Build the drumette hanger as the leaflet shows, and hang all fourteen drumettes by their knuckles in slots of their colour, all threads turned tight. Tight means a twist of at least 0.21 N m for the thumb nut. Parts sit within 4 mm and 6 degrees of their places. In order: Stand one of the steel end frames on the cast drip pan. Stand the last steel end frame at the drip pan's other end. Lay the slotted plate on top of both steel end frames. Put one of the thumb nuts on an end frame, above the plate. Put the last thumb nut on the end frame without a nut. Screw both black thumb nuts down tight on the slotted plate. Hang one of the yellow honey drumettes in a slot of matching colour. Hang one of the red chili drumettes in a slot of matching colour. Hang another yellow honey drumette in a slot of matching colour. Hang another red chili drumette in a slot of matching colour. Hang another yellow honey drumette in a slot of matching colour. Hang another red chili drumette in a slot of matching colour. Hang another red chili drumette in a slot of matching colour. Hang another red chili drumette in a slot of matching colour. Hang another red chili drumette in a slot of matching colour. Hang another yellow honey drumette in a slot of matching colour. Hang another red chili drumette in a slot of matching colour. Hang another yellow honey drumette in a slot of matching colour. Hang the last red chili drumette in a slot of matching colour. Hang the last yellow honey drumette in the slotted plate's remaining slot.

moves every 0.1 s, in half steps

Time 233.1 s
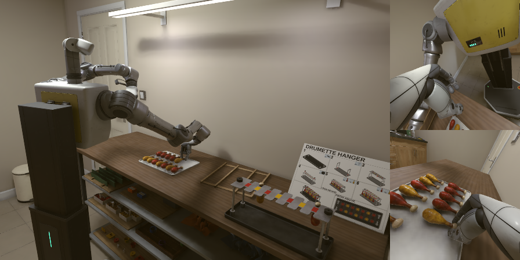C515 R484664665480595476424500565005t516536634i517567635m506548577r489544568e477599587 L407572614500600500473500596035t514475634i525423636m507424635r489456571e322519669

R496498498502502500500t500510498m500500497r500500497
R496490496509502493500t500510498m500500497r500501497
R493480495521500484500t500510498m500500497r500501497
R491470489534500473500t500510497m500500497r500501497
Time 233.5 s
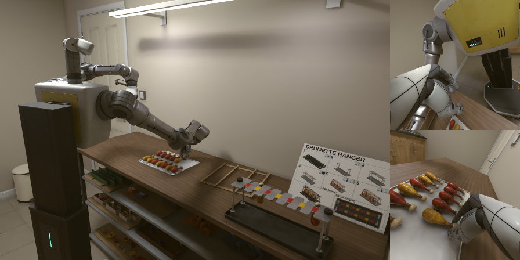C515 R484662665485597483424500565005t516536635i517567635m507548573r489545563e478604580 L407572614500600500473500596035t514475634i525423636m507424635r489456571e322519669

R491460487543500464500
R489458485548500459500t500510497m500500497r500501498
R489458487550500459500t500509497m500500497e492554408
R487460489547500464500t500509497m500500497r500501499
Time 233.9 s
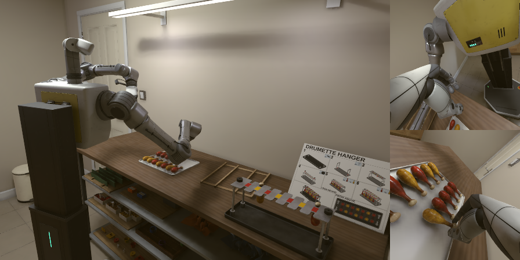C515 R483654664513598515424500565005t516536635i517567635m507548570r489546561e480616558 L407571613500600500473500596035t514475634i525423636m507424635r489456571e322519669

R489460491541500466500t500509497
R489452491537500468500t500509497
R491446489533500471500t500509498
R502444480524504480500t500509498
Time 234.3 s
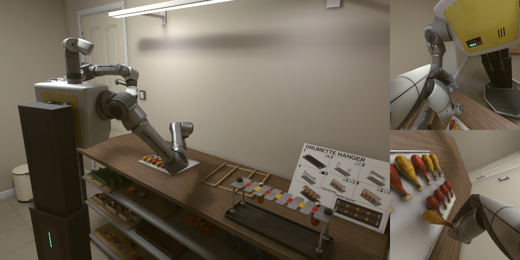C515 R482644663534585540424500566005t516536634i517567635m507548568r489546560e477622545 L407572614500600500473500596035t514475634i525423636m507424635r489456571e322519670

R515448470511510487500t500510498
R538456450499518492500t500510497e506498473
R556460433493528495500t500510497e509498465
R569466415492534497500t500509497e510498455
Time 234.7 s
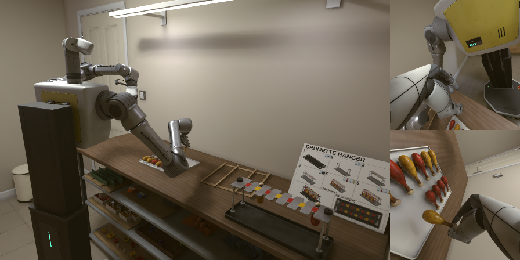C515 R490635653545581537433503574005t516536635i517567635m507548568r489546560e478622537 L407572614500600500473500596035t514475634i525423636m507424635r489456571e322519670

R574470409491538495500t500509497
R578474406489542495500t500509497
R578478406489544495500t500509497
R578480404490544497500t500509498
